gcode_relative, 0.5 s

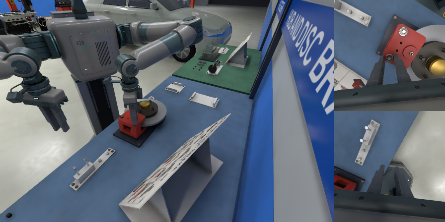R 419 -271 178, 0 0 -100, -73 -68 0, 28. L 503 -1 132, 0 0 -100, -85 53 0, 26. Base. Camera 1006 -225 607, -60 50 -62, 62 78 2

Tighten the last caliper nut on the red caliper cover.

T2 G91 G1 X0.1 Y0.4 Z0.0 A0.0 B0.1 C-18.0 S0.1
